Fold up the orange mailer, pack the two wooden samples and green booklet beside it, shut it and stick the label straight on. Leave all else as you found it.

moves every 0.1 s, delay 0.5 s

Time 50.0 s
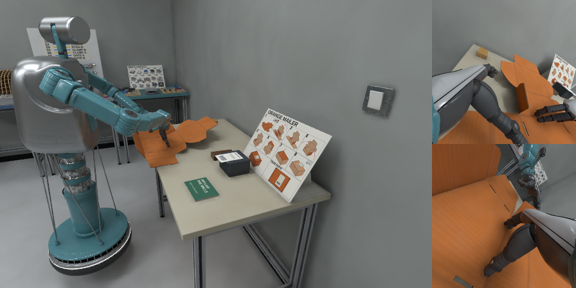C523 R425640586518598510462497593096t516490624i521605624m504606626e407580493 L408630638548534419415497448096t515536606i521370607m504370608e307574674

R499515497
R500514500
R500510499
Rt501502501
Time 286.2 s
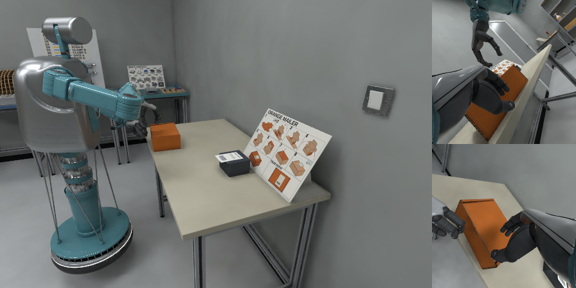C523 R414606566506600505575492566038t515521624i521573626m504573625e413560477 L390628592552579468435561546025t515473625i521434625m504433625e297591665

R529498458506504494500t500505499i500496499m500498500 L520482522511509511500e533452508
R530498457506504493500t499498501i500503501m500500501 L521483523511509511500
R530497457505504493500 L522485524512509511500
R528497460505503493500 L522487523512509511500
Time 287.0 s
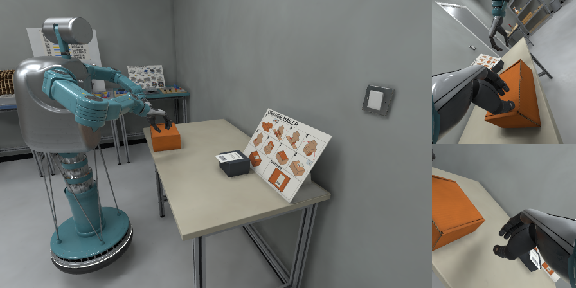C523 R437603536524596517577471556027t515526624i521567625m504569625e392553440 L401612610522597486437524574025t515473625i521434625m504433625e326551680

R500500500 L516492516509507508500
L510495512506505506500
L505498506
hold
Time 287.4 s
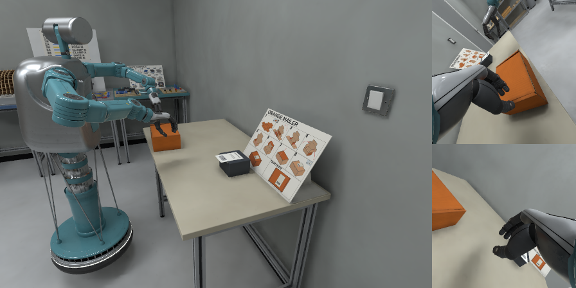C523 R445602524531593521577463552030t515524624i521569626m504569626e385550434 L409608620504600501446501584025t515473625i521434625m504433625e338546675

hold
hold
hold
R503500502500499500500
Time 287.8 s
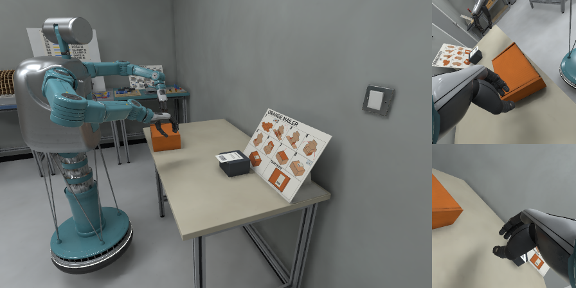C523 R445602524531593521577462552030t515524624i521569626m504569626e385550434 L415605627494599512455486588025t515473625i521434625m504433625e345544671

R508499506501497498500
R515498512502494496500
R521497517503492495500e510512510
R527495520504491493500e511518513
R531494522506491492500e511523515
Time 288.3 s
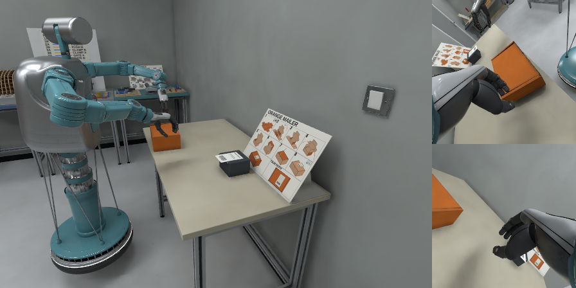C523 R445602524531593521577462552030t515524624i521569626m504569626e386551435 L415605627494599512454486588025t515473625i521434625m504433625e345544671

R536492521509491490500e510527517
R539492516511493488500e507532519
R541494508513496487500e502536519
R542498497514500486500e497539519
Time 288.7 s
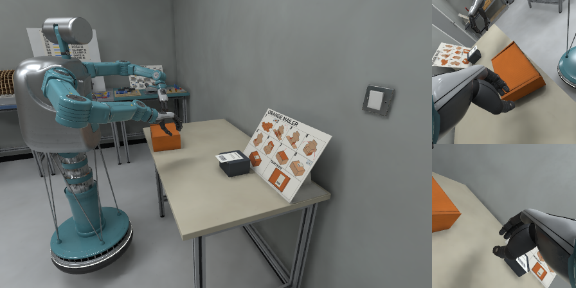C523 R452601530534590527569457557030t515524624i521569626m504569626e390555438 L415605627494599512454486588025t515473625i521434625m504433625e345544671

R542505483514504486500
R539514469513509487500
R532524457511513488500e482542518
R524532448509516490500e479537515
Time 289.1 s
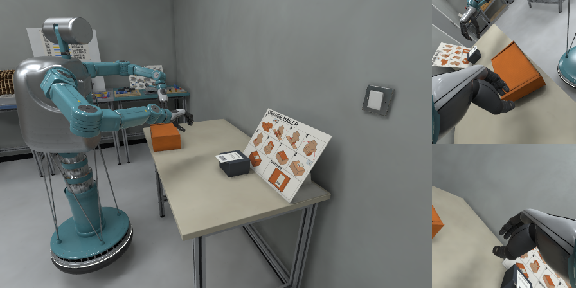C523 R470597538544578545553437557030t515524624i521569626m504569626e393567446 L415605627494599512454486588025t515473625i521434625m504433625e345543671

R517535444507517491500e479532514
R508538445504517493500e479529512
R501536451502516495500e480523510
R497529461501513497500
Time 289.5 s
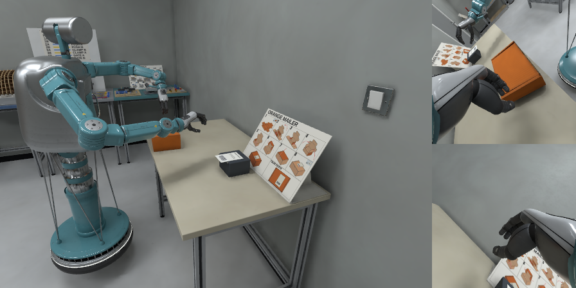C523 R487602527562559552545419538030t515524624i521569626m504569626e388584453 L415605627494599512454486588025t515473625i521434625m504433625e345543671

R497519475501508499500
R498510489501504500500
R500503497500502500500
hold
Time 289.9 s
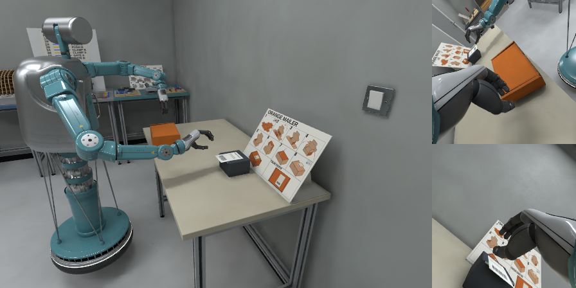C523 R492616504578548540543412522030t515524624i521569626m504569626e380595458 L415605627494599512454486588025t515473625i521434625m504433625e345544671

hold
R509504503
R518509506
R524508509
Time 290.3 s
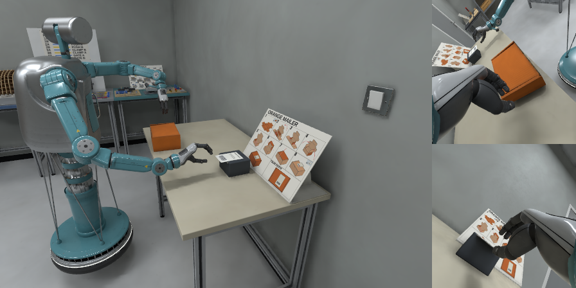C523 R491621497582547534543412518030t515524624i521569626m504569626e377597459 L415605627494599512454486588025t515473625i521434625m504433625e345544671

R525504510
R522501509
R518500508
R511500505
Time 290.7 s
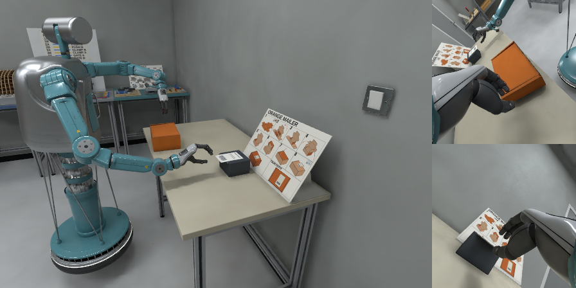C523 R494623498582547534543412518030t515524624i521569626m504569626e381597463 L415605627494599512454486588025t515473625i521434625m504433625e345544671

hold
hold
hold
hold
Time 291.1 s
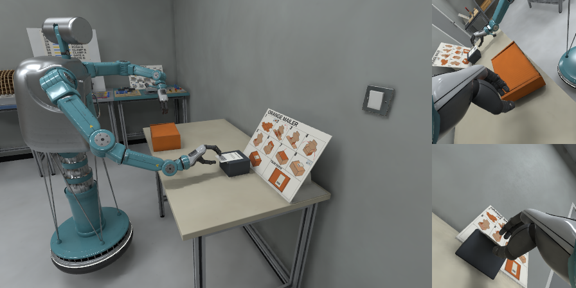C523 R503625502582547534543412518030t515524624i521569626m504569626e392593472 L415605627494599512454486588025t515473625i521434625m504433625e345544671

Rt500505500i500494500m500494500
hold
Rt500505500i500494499m500494499
Rt500504500i500494499m500494499
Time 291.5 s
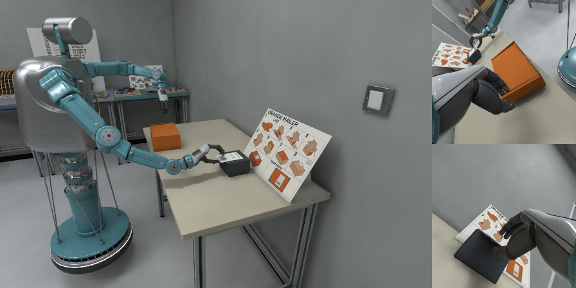C523 R505624503582547534543412518030t515524624i521569626m504569626e393592474 L415605627494599512454486588025t515473625i521434625m504433625e345544671

Rt500504500i500495500m500494500
Rt500504500m500495500
Rt500504500i500496500m500495500
Rt500504500i500495500m500495500
Rt500504500i500495500m500495500
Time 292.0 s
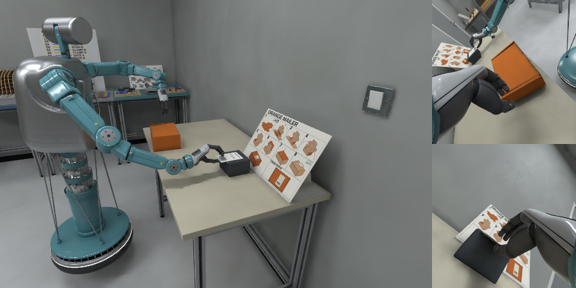C523 R505624502582547534543412518018t515529624i521563625m504563625e393592474 L415605627494599512454486588025t515473625i521434625m504433625e345544671

Rt500505500i500495500m500495500
Rt500505500i500495500
Rt500505500m500499500
Rt500503499i500498499m500498499
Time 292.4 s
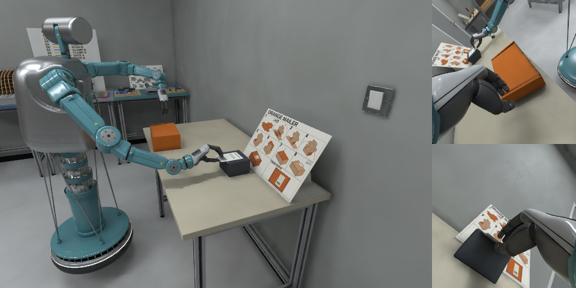C523 R505624502582547534543412518006t515535624i521556625m504555625e393592474 L415605627494599512454486588025t515473625i521434625m504433625e345544671

Rt501507497i499496498m500497498
Rt501510496i499494497m501495498
Rt501511496i500496498m501496498
Ri500497498
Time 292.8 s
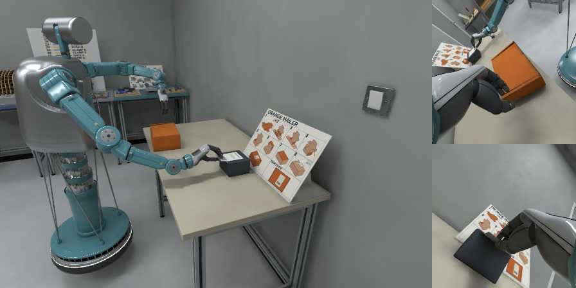C523 R505624502582547534543412518000t515538625i521552626m504552626e393592474 L415605627494599512454486588025t515473625i521434625m504433625e345544671

Ri500497498m500498498
Ri500497498
hold
hold
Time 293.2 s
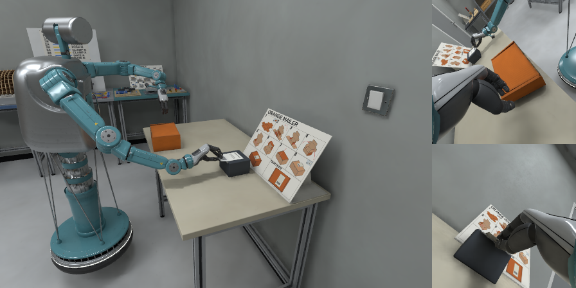C523 R505624503582547534543412518000t515538625i521549625m504551625e393592474 L415605627494599512454486588025t515473625i521434625m504433625e345544671

hold
hold
hold
hold
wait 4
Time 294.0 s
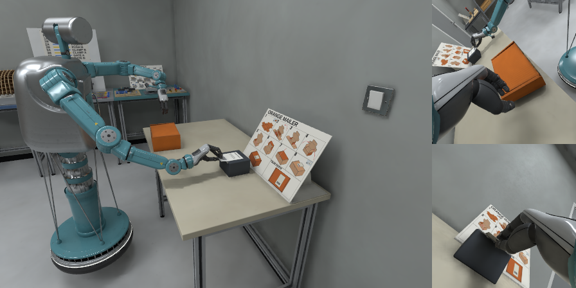C523 R505624503582547534543412518000t515538624i521549625m504551624e393592474 L415605627494599512454486588025t515473625i521434625m504433625e345544671

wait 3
R500497499501500498500t501511496i499497498m500499500
R499492499501500496500
R498486499502500494500
R497480498503500493500
R497471498504500492500
R497467499503500491500
R498469499503500492500
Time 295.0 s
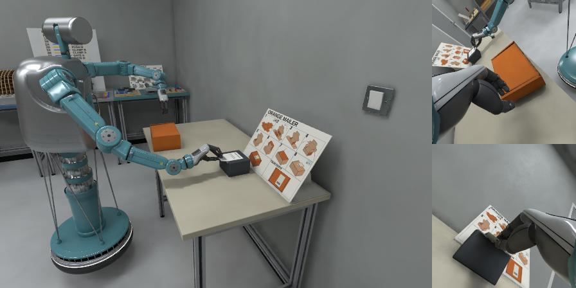C523 R505622503583543534540410517000t515539624i520549625m504551625e393592474 L415605627494599512454486588025t515473625i521434625m504433625e345544671

R498475499502500494500
R499485500
R499495500501500499500
hold
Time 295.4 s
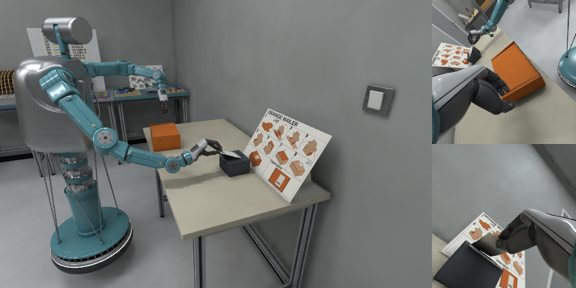C523 R504610502588532536529405512000t515539624i520549625m504552625e390594470 L415605627494599512454486588025t515473625i521434625m504433625e345544671

hold
hold
Re503495496
Ri500498498m500497498e505491492
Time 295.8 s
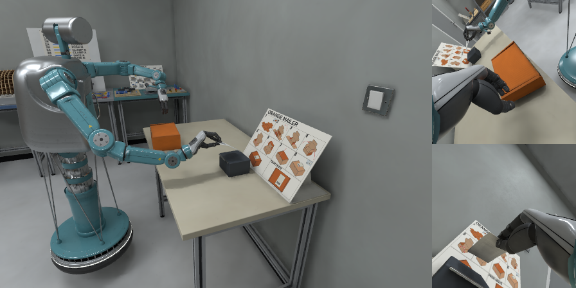C523 R503605502589528536526404511000t515539624i520549625m504552625e389594468 L415605627494599512454486588025t515473625i521434625m504433625e345544671

Re506489491
Re506490492
Re506490493
Re507489493
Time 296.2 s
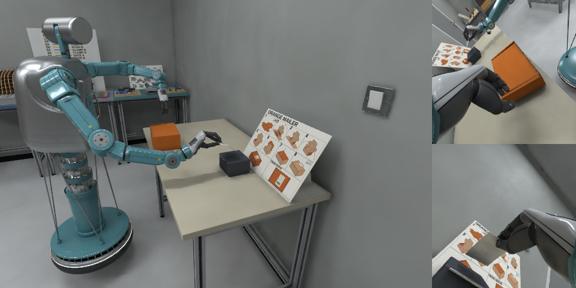C523 R503605502589528536526404510000t515539624i520549625m504552625e389593468 L415605627494599512454486588025t515473625i521434625m504433625e345543671

Re507488494
Re507488495
Re507488496
R498500502e505491494
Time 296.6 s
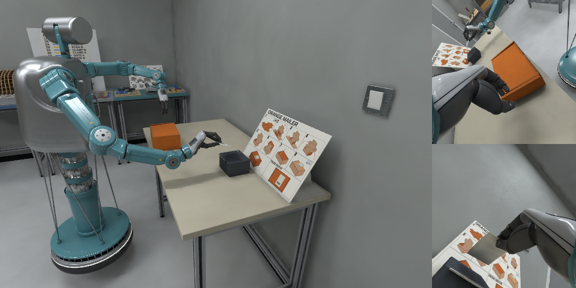C523 R503605502589528536526404510000t515539624i520549625m504551625e392589465 L415605627494599512454486588025t515473625i521434625m504433625e345544671

R490499509e497497490
R479498519e487503485
R467496529499501500500e481508483
R460495536499502500500e478511485
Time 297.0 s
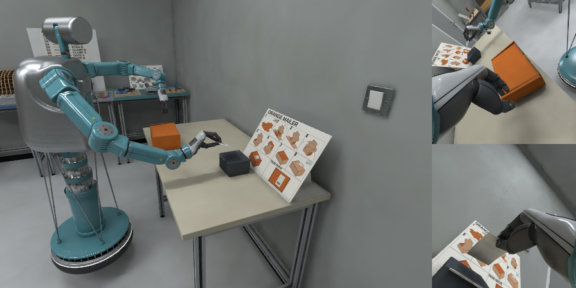C523 R503605502589528536526404510000t515539624i520549625m504551625e395584462 L415605627494599512454486588025t515473625i521434625m504433625e345543671

R457496540e480513491
R457496540500501500500e482514497
R457497539500501500500e484515501
R457498539500502500500e485516506
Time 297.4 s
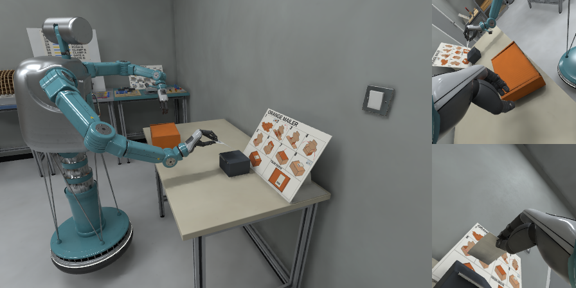C523 R495604509589528535526404510000t515539624i520549625m504551625e390584457 L415605627494599512454486588025t515473625i521434625m504433625e345544671

R457499539500502500500e486518510
R457499539e487519514
R457501539500501500500e487521517
R457501539500502500500e486521521
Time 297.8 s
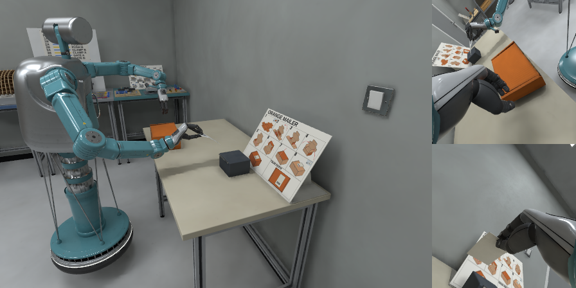C523 R477602525590529533527404510000t515539624i520549625m504551625e382590455 L415605627494599512454486588025t515473625i521434625m504433625e345544671

R457501539
R457501539500501500500t503510496i500498498m500498499
R457503539499501501500
R457503539499502501500
